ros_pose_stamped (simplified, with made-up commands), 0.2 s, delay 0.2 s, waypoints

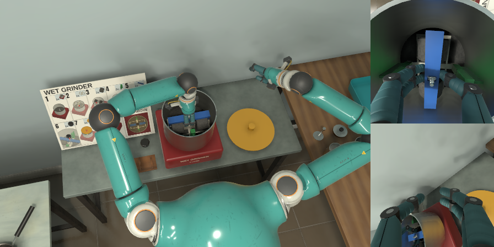R 546 -268 350, 71 28 -64, -29 -72 -63, 30, tips 0 -24 145, 12 23 146, -12 23 147. L 475 14 221, -1 -1 -100, 100 2 -1, 24, tips 0 21 145, 12 -21 146, -12 -21 146. Base. Camera -155 161 1402, 45 -10 -89, -19 -98 1
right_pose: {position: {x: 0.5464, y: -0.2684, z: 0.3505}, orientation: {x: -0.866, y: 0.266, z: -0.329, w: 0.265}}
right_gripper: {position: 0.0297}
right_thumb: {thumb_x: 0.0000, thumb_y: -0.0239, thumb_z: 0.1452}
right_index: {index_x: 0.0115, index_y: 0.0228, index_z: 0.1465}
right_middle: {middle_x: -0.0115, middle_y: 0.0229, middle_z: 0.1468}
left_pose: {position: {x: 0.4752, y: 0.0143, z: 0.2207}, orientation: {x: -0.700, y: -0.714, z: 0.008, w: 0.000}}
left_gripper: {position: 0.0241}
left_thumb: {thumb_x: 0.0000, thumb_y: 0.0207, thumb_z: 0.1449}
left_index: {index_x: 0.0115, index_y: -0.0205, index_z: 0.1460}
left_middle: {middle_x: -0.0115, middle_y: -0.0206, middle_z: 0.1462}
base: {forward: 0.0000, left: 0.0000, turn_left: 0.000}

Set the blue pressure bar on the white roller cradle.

right_pose: {position: {x: 0.5467, y: -0.2684, z: 0.3506}, orientation: {x: -0.866, y: 0.263, z: -0.329, w: 0.270}}
right_thumb: {thumb_x: 0.0000, thumb_y: -0.0243, thumb_z: 0.1451}
right_index: {index_x: 0.0115, index_y: 0.0224, index_z: 0.1464}
right_middle: {middle_x: -0.0115, middle_y: 0.0226, middle_z: 0.1467}
left_pose: {position: {x: 0.4752, y: 0.0143, z: 0.2194}, orientation: {x: -0.697, y: -0.717, z: 0.005, w: -0.004}}
left_gripper: {position: 0.0369}
left_thumb: {thumb_x: 0.0000, thumb_y: 0.0279, thumb_z: 0.1449}
left_index: {index_x: 0.0115, index_y: -0.0267, index_z: 0.1460}
left_middle: {middle_x: -0.0115, middle_y: -0.0269, middle_z: 0.1462}
base: {forward: -0.0004, left: -0.0001, turn_left: 0.000}
